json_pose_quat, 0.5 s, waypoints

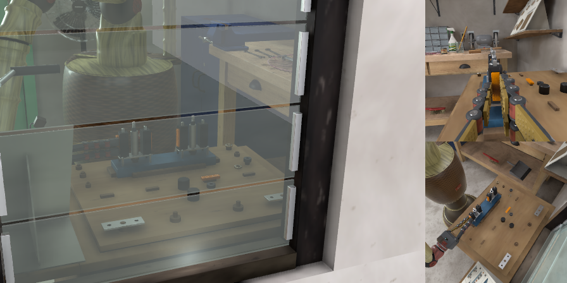R 466 -180 92, 13 99 1, 99 -13 0, 12. Base. Camera 1772 -566 596, -83 43 -34, 45 89 2
{"arm": {"position": [0.466, -0.180, 0.092], "rotation": [0.469, -0.527, -0.464, -0.535], "gripper": 0.012}, "base": [0.000, 0.000, 0.000]}

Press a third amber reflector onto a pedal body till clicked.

{"arm": {"position": [0.468, -0.166, 0.092], "rotation": [0.469, -0.527, -0.464, -0.536], "gripper": 0.000}, "base": [0.000, 0.000, -0.001]}
